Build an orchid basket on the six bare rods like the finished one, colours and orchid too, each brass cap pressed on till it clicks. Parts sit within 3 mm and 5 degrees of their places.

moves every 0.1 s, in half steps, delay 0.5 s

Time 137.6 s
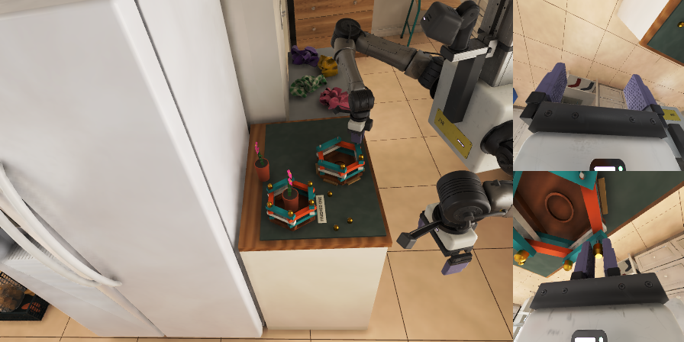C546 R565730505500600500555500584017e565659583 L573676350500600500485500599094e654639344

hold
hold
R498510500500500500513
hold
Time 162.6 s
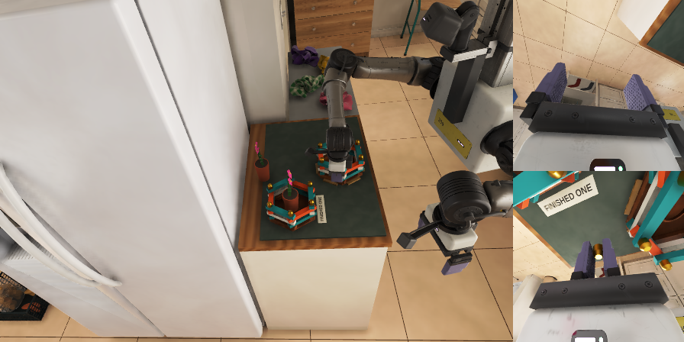C546 R539728464500600499523501597016e553663542 L573676350500600500485500599094e654639344

R520490621e552498613
R519500609
R515518587
R510530563
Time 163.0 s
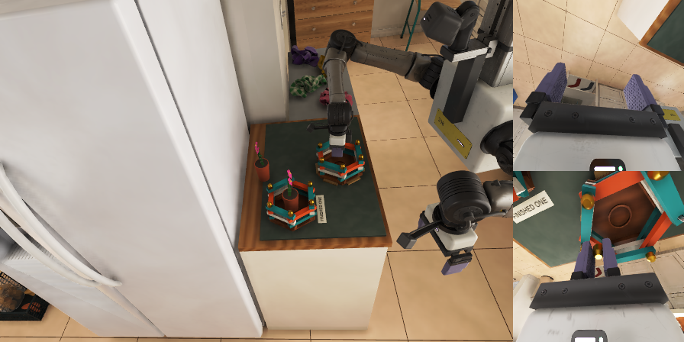C546 R543723490500600499523501597016e559659569 L573676350500600500485500599094e654639344

R505534534
R501526512
R500518500
R500510500
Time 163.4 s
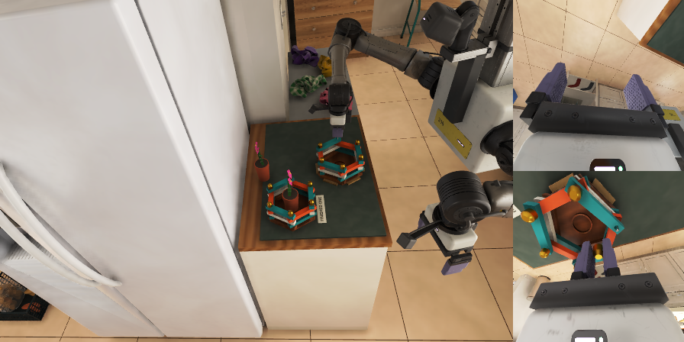C546 R547723512500600499523501597016e569661590 L573676350500600500485500599094e654639344

hold
hold
hold
R498506500
